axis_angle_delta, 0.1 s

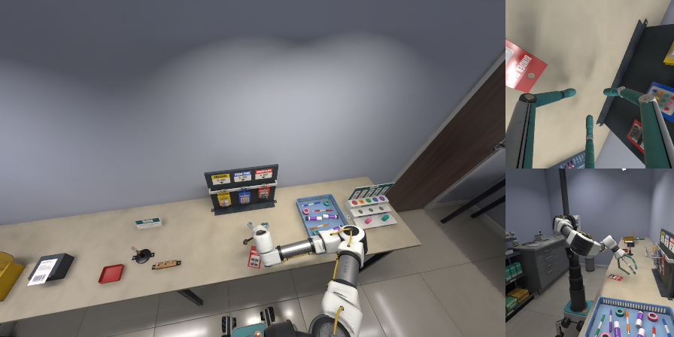R 550 -115 81, 61 -1 -79, 78 -19 60, 64, tips 0 -38 199, 33 19 199, -34 19 200. Base. Camera 65 -21 1101, 69 -10 -72, -15 -99 0

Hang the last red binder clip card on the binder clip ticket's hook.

position: -7.4 2.4 -1.2; rotation: 0.11 0.98 -0.17 20.9; gripper: 6.5; thumb: 0.0 0.0 0.0; index: 0.0 0.0 0.0; middle: 0.0 0.0 0.0
base: 0.0 0.0 0.0
